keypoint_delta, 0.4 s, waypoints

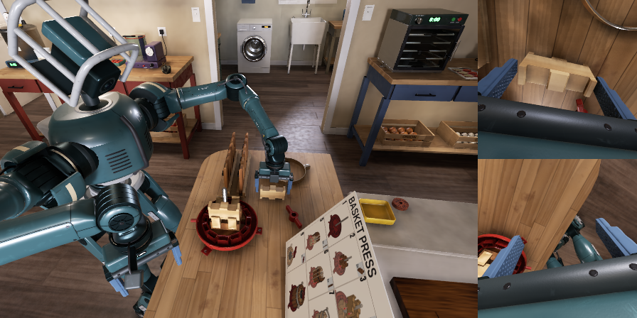R -196 500 261, 1 100 0, -83 1 -55, 106. L 117 672 680, 0 100 0, 99 0 -12, 110. Base. Camera 1504, -1 61 80, 100 2 0

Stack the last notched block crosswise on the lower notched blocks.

R500500500 L500507500500500500500500500 B500500500
